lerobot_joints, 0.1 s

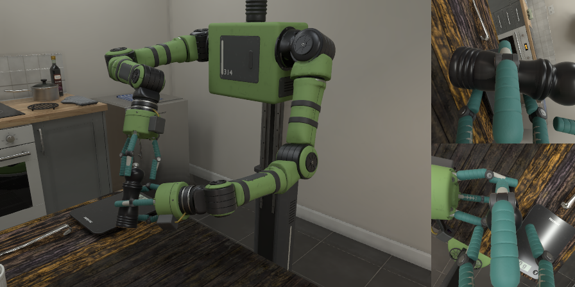R joints 81 16 -90 93 -120 70 -165, 544 46 186, 39 22 -89, 86 -44 27, 73. L joints 18 10 -6 76 85 -63 15, 565 51 117, 42 -88 -22, 16 -17 97, 62. Torso joints 876. Camera 964 725 509, -68 -67 -31, -70 71 0
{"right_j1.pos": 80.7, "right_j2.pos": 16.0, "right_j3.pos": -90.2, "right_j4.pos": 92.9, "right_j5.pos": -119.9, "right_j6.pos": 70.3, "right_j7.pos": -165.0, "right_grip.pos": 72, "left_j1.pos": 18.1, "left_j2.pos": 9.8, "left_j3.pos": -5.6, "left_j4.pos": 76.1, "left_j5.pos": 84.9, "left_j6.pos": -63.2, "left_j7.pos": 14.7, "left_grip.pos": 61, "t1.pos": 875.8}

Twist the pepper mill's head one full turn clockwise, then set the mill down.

{"right_j1.pos": 80.7, "right_j2.pos": 16.1, "right_j3.pos": -90.2, "right_j4.pos": 93.1, "right_j5.pos": -119.9, "right_j6.pos": 70.3, "right_j7.pos": -164.9, "right_grip.pos": 32, "left_j1.pos": 18.0, "left_j2.pos": 9.8, "left_j3.pos": -5.6, "left_j4.pos": 76.3, "left_j5.pos": 84.9, "left_j6.pos": -63.2, "left_j7.pos": 14.8, "left_grip.pos": 51, "t1.pos": 875.9}
